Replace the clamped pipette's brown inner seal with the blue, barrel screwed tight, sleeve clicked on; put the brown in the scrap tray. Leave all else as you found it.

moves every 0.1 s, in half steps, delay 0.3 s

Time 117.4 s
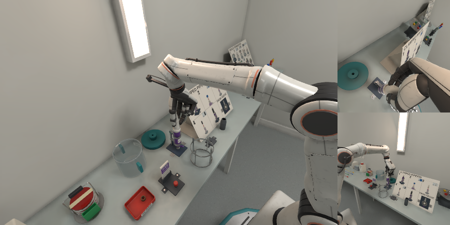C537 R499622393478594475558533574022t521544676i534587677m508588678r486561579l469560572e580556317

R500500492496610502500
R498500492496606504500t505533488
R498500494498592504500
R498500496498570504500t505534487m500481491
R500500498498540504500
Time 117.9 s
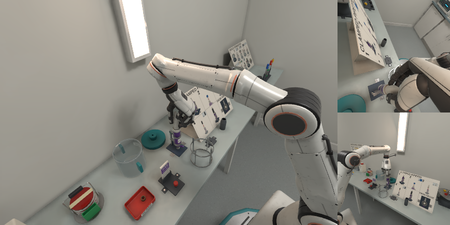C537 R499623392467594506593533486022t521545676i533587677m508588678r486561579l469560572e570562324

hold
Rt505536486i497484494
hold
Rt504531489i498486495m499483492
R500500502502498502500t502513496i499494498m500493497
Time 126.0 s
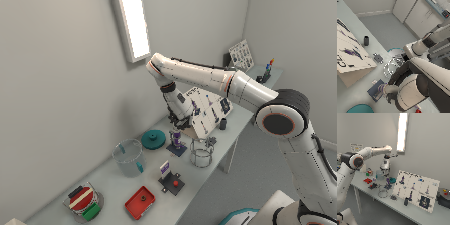C537 R499623392471594517583533455022t521545676i533587678m508589678r485561580l469559573e567564327

Rt504528490i497488496m499485493r500501499l500501499
Rt503524492i497490497m499487494
Rt503525492m499486494
Rt504526491l501499500
R500496500t504530489i498487496m500484493
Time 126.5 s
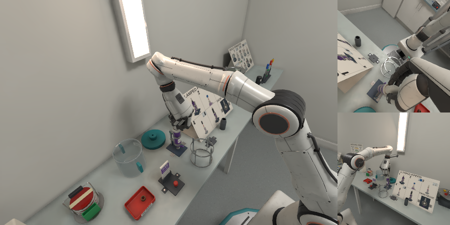C537 R499623392473594518578533447022t521545676i534587677m509589678r486561579l468560572e566566329

Rt505535487i498484495m500482492
Rt504534488i498485495
Rt504536486i497484494m499481491
Rt503528490i497487496m499485493
R502496502502498502500t501513496i499494498m499493497
R502496502502494502500t501500500i501500500m501500500
R502498500502492504500t500499500i500501500m501501500
R502498500502490504500t500498500i500501500m500502500
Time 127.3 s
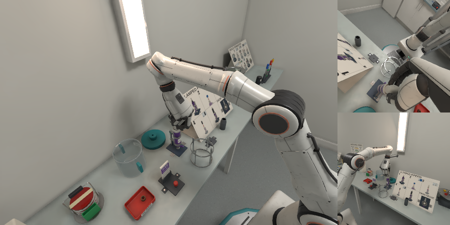C537 R499623392473594518578533447022t521545676i534587677m509589678r486562579l469559572e566566329

R502498502502478502500t500498500i500501500m500502500
R502498502502462500500t500497500i500502500m500504500
R504498504500442500500t500496500i499504500m500505500r500499502l500499502
R504498506500420500500t500496500i499505500m500503500r500497509l501497507
R504496506500406502500i499503500r500498506l501498505
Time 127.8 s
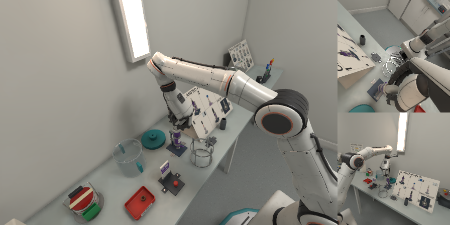C537 R498623392469594516583534456027t521542676i534591678m509591678r486562579l469559572e567564328

R502496506500400502500r500498509l501498507
R500496506502394500500i500499500r500498507l501499506
R498496506502394500500r500499506l501499506
R498496504502392502500l501500503
R496498504502394502500r500500501
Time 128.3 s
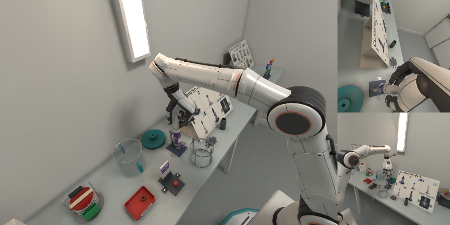C537 R498623393467594489590535526036t521538676i533596678m509596678r486558587l469556579e572560323

R496496502506394500500
R494496500512394500500
R496494496516396505500
R498494494518400507500
R500496492516408509500
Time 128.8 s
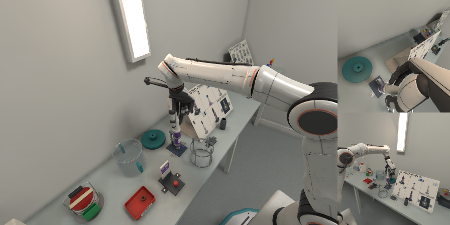C537 R498623393493594467525534591036t521538676i533595678m509596678r486557593l470556584e580556318

R500496494512418510500
R502496496510424512500
R504496496508430512500
R504498496506432512500
R504498496504434512500
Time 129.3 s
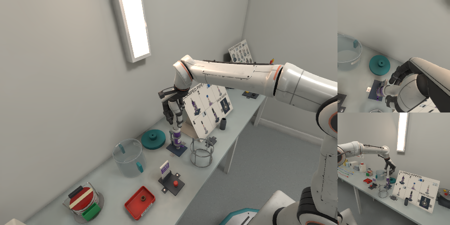C537 R498623393514598483440522577036t521538676i533595678m509596678r486557593l470556584e589552311

R504498498502436512500
R504498498500438512500
R504498498499434514500
R506498498497432514500
R504498500496436512500
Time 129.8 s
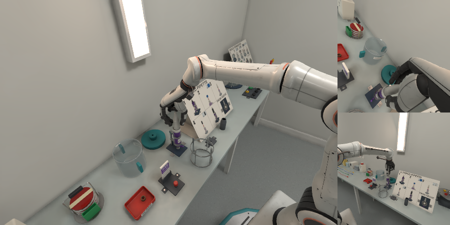C537 R498623392512599497406512531036t521538676i533595678m509596678r486557593l470556584e592552312

R502498500494442508500
R502498500494462506500
R502498500496486502500
R504498498
hold
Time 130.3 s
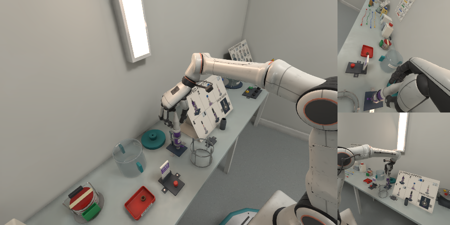C537 R498623393501600502406502466036t521538676i533595678m509596678r486557593l470556584e587556323

R502498498498500500500
hold
Rt500503500i500496500m500496500
Rt500504500i500495500m500495500
Rt500504500i500495500m500495500
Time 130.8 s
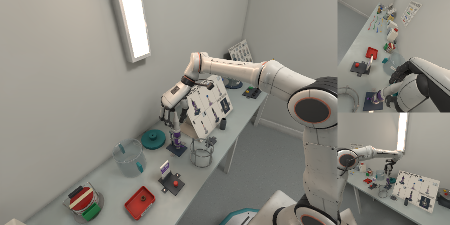C537 R498623393500600501408500460036t521538676i533595678m509596678r486557593l470556584e586557326

Rt500503500i500495500m500495500
Rt500503500i500495500m500495500
Rt500503500i500495500m500495500
Rt500499500i500499500m500495500
Rt500502499i500498499m499498499
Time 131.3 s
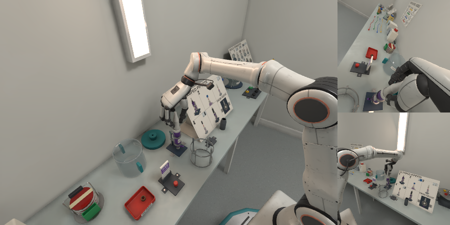C537 R498623393500600500408500460026t521542676i533589678m509589678r486557593l470556584e585557326

Rt502524493i498488496m499490495r500500498l500500498
Rt504540485i497480493m499483491r500500496l501500496
R502498500500506500500t504537486r500500496
R502498498500524500500t504536486i496480493m499483492r500500496l501501496
R502498498500544500500t504536486r500500496l501501496
R502498498502562500500t505538485m498482492r500501496
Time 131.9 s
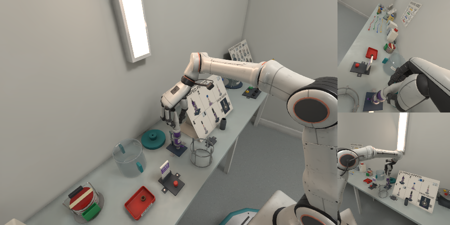C537 R498623393500600500408500460018t522545676i534585678m509584677r486557591l470556582e585557326

R502498498502572500500t507544481i496477491m498479490r500501496l500501497
R502498496502570500500t507548477i496474489m499477488r500501496l500501497
R502500498502564500500t508550475i495473488m500477488r499501496l500501497
R500500496504558500500t509550476i494474489r499501497l500501497
R500498496504556500500r499502498
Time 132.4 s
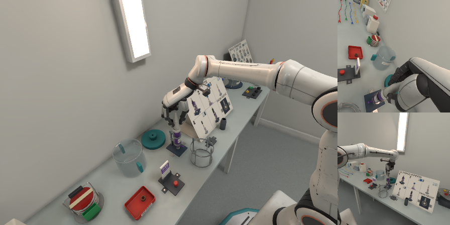C537 R498623393501600499400501503017t520546676i534585678m507583677r486558585l470557577e592552315

R500500496502552498500
R500500496500552498500
R500500496500552498500t510550476r500502499l500501499
R500500496500544498500
R500500498500534498500
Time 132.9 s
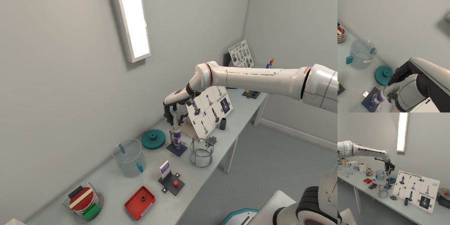C537 R499623393500600500417500556016t519546676i534584678m509584677r486559580l469559573e599549303

R500500498500532500500
R498500498500532500500
R498500498500530498500
R498500498500528498500t512550475i495473488
R498500498498526500500
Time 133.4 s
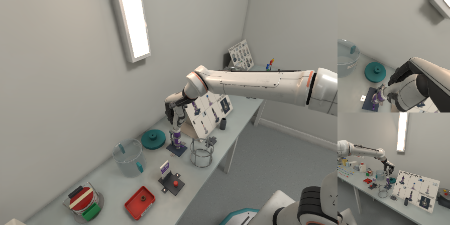C537 R499623392500600500445500584016t519546676i534584678m509584677r486561580l469560572e600549301

R500500498498526500500
R498500498498526498500
R498500498498526498500
R498500498498524500500
R500500498500524500500t515550476m498474487
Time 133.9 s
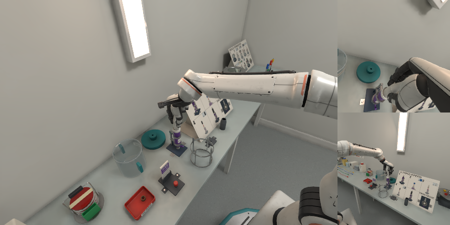C537 R499623392500600500466500594016t518547675i535584678m509585677r486561580l469560572e597549302

R500500500498524498500
R498500498498524500500
R498500498498524500500t517550475m494473486
R498500498498524500500
R498500500498524498500
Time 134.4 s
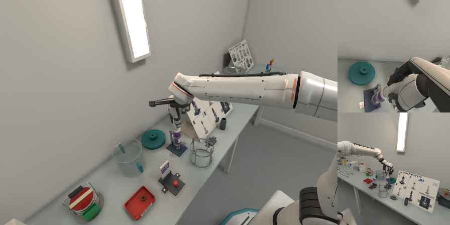C537 R499623392500600501488499599016t517547675i536583677m512585678r486561580l469560572e593550304

R498498500500524498500t519549475i493472487m506486492
R498498502500524500500
R498498502498524500500i492470487
R492498504498524500500t509547477i491474489m501482490
R490498504500522500500
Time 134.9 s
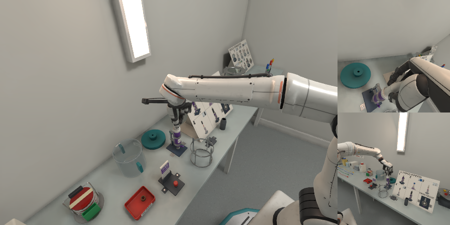C537 R499623392500600500512500599010t516549675i536584678m503577675r486561580l469560572e588551306

R492498504500518500500
R494498504500512500500
R494498504498508502500
R494498504498508502500
R494498502500508502500
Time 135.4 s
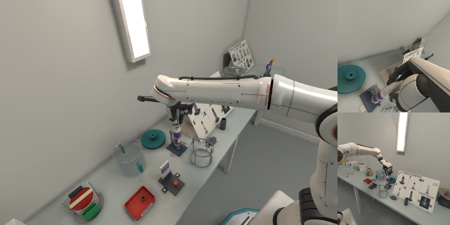C537 R499623392501600500531499595011t514550674i539584678m507580676r486561580l469560572e583553309

R494498502500508502500
R494498502498514502500
R494498504498520502500t516545478
R494498504500524502500
R494498502500524502500
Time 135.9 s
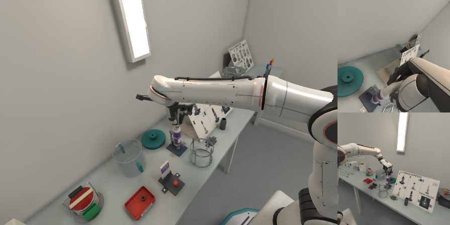C537 R499623392501600501539499592010t513551674i537584678m507580676r486561580l469560572e581554310

R494498502498522500500t519545479m500479489
R494498502498524502500
R496498502498524502500
R498498502498524502500t524542480
R498498502498524500500
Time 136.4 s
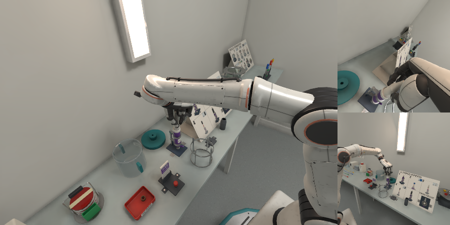C537 R499623392501600501556499583009t509552673i537583677m507581676r486561580l469560572e575556313

R498498502498524500500
R502498500500500500500t527542480m502477488
hold
hold
Rt526541480i492474489m498477487
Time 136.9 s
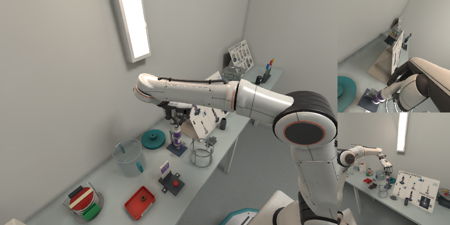C537 R498623392500600501571499571006t506554672i537582677m505582676r486561580l469560572e568560316

hold
R500500500500500500500t527542479m499480488
Ri491471487m503495497
Rt523540480m503494497
hold
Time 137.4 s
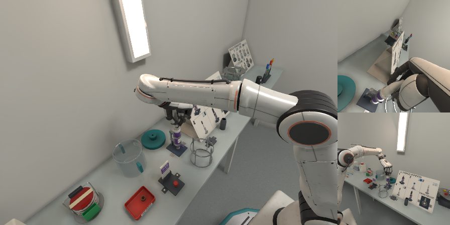C537 R499623391501600501570499572001t509555672i538585678m505570671r486561580l469560572e570559315

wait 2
Rt515525490i493481493m500494497
Rt503504499i499497499m500500499
Rt500498500i500501500m500502501l499500500
Rt501497500i500501500m500503501
R500500506t501497500i500501500m500504501
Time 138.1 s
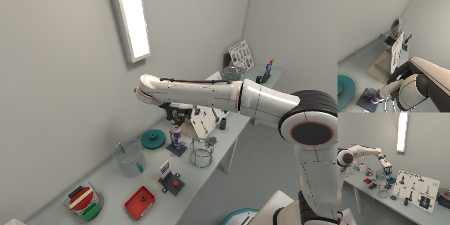C537 R499623391501600501569499572003t511555673i538586678m507571671r486561580l469560572e571558314

Rt501497500i500502500m500505501l501500500
Rt504492501i499506499m500514503r500498503l501500502
Rt508484503i496512499m501525506r500496505l502497506
Rt508484503m502530506r500497509l502495506
Rt505490502i497505500m502518503r500500506l501499504
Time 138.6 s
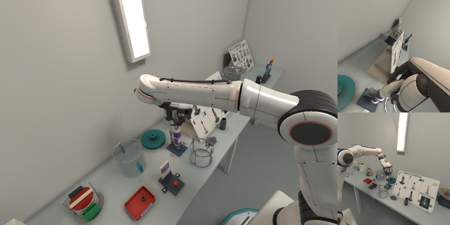C537 R499623391501600501570499572011t511549673i539590679m507574671r486561580l468560572e571558315

Rt503497501m501503501r500500504l501500502
Rr500500503l501500502
Rr500500503l500500502
Rr500500503l500500502
Rr500500503l500500502
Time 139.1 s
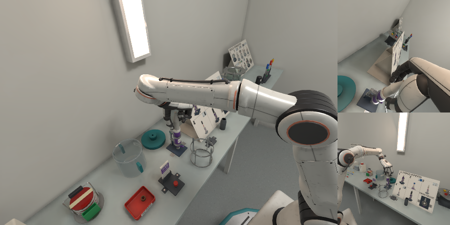C537 R499623392501600501569499572047t520533676i534600678m509602678r486558589l469556579e570559315

Rr500499502l501499503
Rl501500503
Rl501500502
hold
R504498498500500502500
R506498498
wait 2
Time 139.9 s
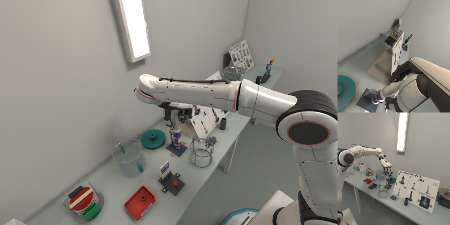C537 R499623392501600501569499572046t521533676i534600678m509600678r486557594l470556584e570559315

R494498504498496500500t500501500i500499500m500499500
R488496508498494502500t500505500i500496500m500495500
R490496506498492502500
R498496500500488502500t500504500i500496500m500495500
R504496498500476500500t501503499i499499500m500498499
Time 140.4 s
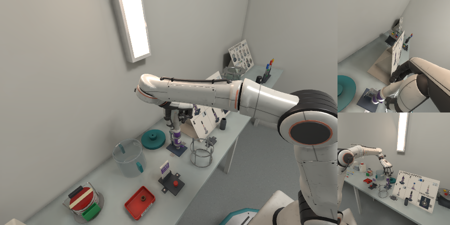C537 R499623392500600500569500573046t521533676i534600678m509600678r486557594l470556584e571559315

R504496498500462500500t502517496i499492498m500492497r500501497l500500498
R504498498500448502500t500501500i499500500m500499500r499500500l500500501
R504498498500440502500t501510498i499495499m500495499r500500498l500500499
R506496500502442502500t500513496i499494499m500493498r500500496l501501496
R504496500502456502500t499494501i501501501m500503501r500500501l501500501
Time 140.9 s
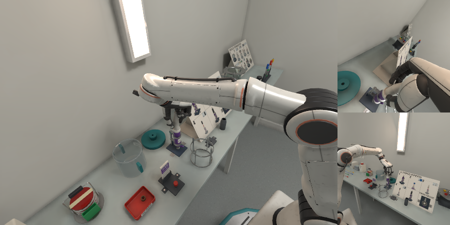C537 R497623393500600499553501585028t522543675i533594677m509592676r486557593l470556584e574556313

R504496500502476502500t497491502m500505502l500500502
Rt496490502m500505502
Rt499496501m500502501l500500501
R502498500500500502500t500501500m501500500
Rm500499500
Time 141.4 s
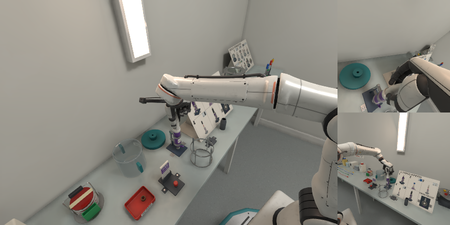C537 R497623392501600499512501599030t522541676i533592678m509593677r486557593l470556584e587552307

hold
Rt500503500i500497500m500497500
Rt500505500i500495500m500494500
Rt500505500i500495500m500494500
Rt500505500i500495500m500494500
